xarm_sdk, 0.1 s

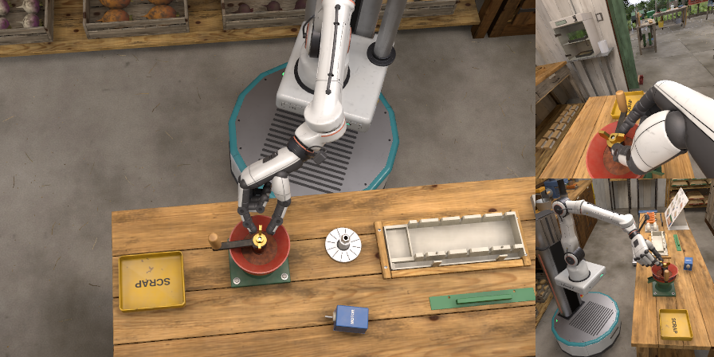R 698 6 185, 70 20 -68, 27 -96 0, 8, tips 22 45 176, 22 86 177, 9 62 103, -14 58 92, -30 55 83. Base. Camera 1255 158 1764, -39 -10 -91, -30 95 3
arm.set_servo_cartesian([698.2, 6.2, 184.6, -179.8, -46.9, 15.5])
arm.set_gripper_position(50)
arm.move_thumb(22.2, 44.7, 175.7)
arm.move_index(22.5, 86.0, 176.8)
arm.move_middle(9.2, 61.9, 103.3)
arm.move_ring(-14.2, 57.6, 92.1)
arm.move_little(-30.1, 55.3, 83.3)
base.move(0.0, 0.0, 0.0)

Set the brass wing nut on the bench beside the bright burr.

arm.set_servo_cartesian([698.4, 6.4, 184.6, -179.8, -46.8, 15.5])
arm.set_gripper_position(82)
arm.move_thumb(20.9, 41.9, 177.0)
arm.move_index(21.1, 90.5, 178.2)
arm.move_middle(8.7, 62.1, 105.2)
arm.move_ring(-14.2, 56.5, 93.9)
arm.move_little(-29.5, 55.1, 84.6)
base.move(0.1, 0.0, 0.0)
